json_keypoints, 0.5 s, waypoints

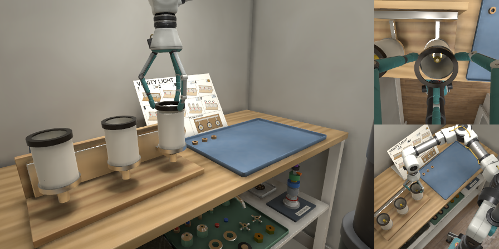R 518 -84 231, 0 0 -100, -62 -79 0, 80, tips 0 -46 199, 39 23 199, -43 24 199. Base. Camera 36 349 369, 66 -69 -30, -73 -68 -3
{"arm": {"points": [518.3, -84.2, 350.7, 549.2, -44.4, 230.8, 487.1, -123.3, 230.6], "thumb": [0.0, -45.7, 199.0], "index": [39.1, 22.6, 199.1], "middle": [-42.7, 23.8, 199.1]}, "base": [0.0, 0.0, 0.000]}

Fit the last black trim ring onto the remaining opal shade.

{"arm": {"points": [517.8, -85.0, 349.0, 544.4, -50.8, 229.2, 491.4, -118.3, 228.9], "thumb": [-1.0, -30.8, 197.0], "index": [28.3, 14.4, 198.1], "middle": [-25.1, 10.2, 196.1]}, "base": [0.0, 0.1, 0.000]}
